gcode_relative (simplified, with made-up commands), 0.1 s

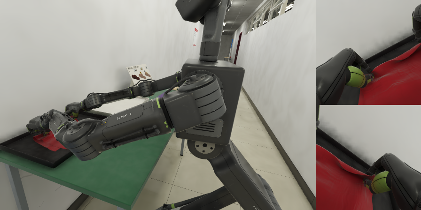R 716 -133 814, 40 -10 -91, 91 -12 41, 0, tips 16 40 122, 17 55 124, 7 45 63, -10 43 56, -22 42 51. L 733 31 812, 35 -27 -90, -91 13 -40, 0, tips 16 -40 124, 16 -54 125, 7 -45 63, -11 -43 56, -22 -42 51. Base. Camera 71 618 1235, 18 -93 -33, -98 -21 6

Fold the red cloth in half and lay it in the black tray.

T1 G91 G1 X4.6 Y-1.3 Z-0.2
T2 G91 G1 X5.2 Y-1.2 Z-0.3 A-0.3 B-0.2 C0.3 S0.0
